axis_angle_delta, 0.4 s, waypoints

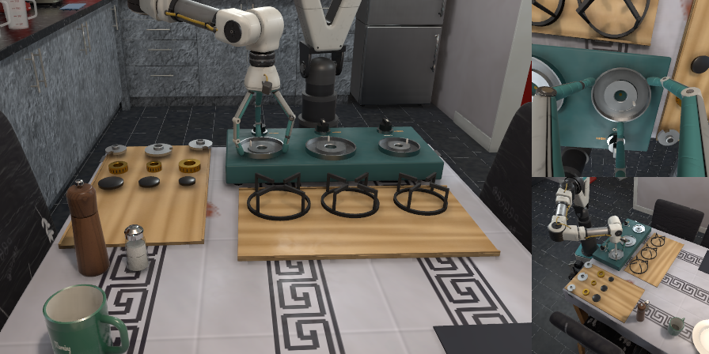R 437 -349 77, 0 0 -100, -64 -77 0, 110, tips 0 -59 199, 53 32 200, -54 31 200. Base. Camera 1538 -694 549, -86 28 -44, 30 95 1

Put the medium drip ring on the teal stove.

position: 0.0 0.1 -0.5; rotation: 0.92 -0.38 0.11 0.1; gripper: 11.0; thumb: 0.0 -0.1 0.0; index: 0.1 0.0 0.0; middle: -0.1 0.1 0.0
base: 0.0 0.0 0.0
